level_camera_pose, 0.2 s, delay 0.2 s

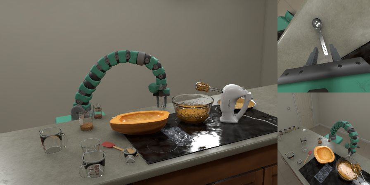R 129 597 1782, -1 100 -3, 99 0 -15, 39. Camera 627, -2 27 96, 100 6 0
R532649696499600497599500485039

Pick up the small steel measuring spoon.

R532647692503597524599501485039
